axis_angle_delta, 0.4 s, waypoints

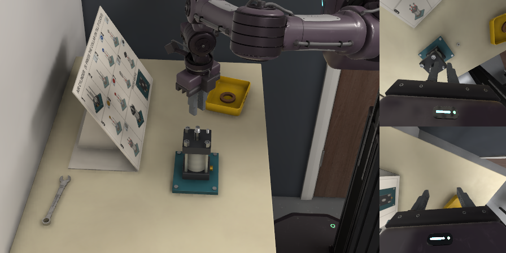R 448 -285 934, 0 0 -100, -91 -42 0, 70. L 442 113 1044, 0 0 -100, -67 -74 0, 20. Base. Camera 424 1305 1995, 2 -76 -65, -100 -4 2

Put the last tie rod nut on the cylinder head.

right position: 0.0 0.0 0.0
left position: -1.9 -5.5 -8.6; rotation: -0.01 0.00 1.00 24.0
base: 0.0 0.0 0.0
